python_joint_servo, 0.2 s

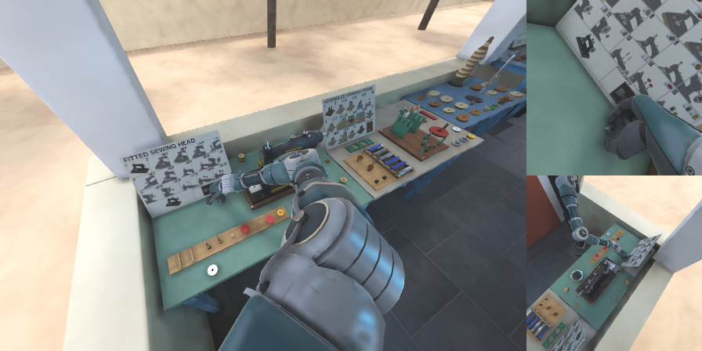R joints 34 53 -69 70 31 -26 53, 547 -367 17, 0 0 -100, 99 -13 0, 28, tips 14 25 124, 23 69 126, 6 68 125, -10 41 66, -21 39 60. Torso joints 840. Base. Head -57 50. Camera 95 -70 796, 35 -53 -77, -84 -55 0
arm.servo_j([0.588, 0.926, -1.198, 1.219, 0.537, -0.452, 0.932])
arm.gripper.move(0.028)
arm.move_thumb(0.014, 0.025, 0.124)
arm.move_index(0.023, 0.069, 0.126)
arm.move_middle(0.006, 0.068, 0.125)
arm.move_ring(-0.010, 0.041, 0.066)
arm.move_little(-0.021, 0.039, 0.060)
torso.move(0.840)
base.move(0.000, 0.000, 0.000)
head.move(-0.990, 0.875)

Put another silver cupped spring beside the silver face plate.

arm.gripper.move(0.013)
arm.move_thumb(0.015, 0.032, 0.124)
arm.move_index(0.023, 0.062, 0.126)
arm.move_middle(0.006, 0.062, 0.125)
arm.move_little(-0.021, 0.040, 0.059)
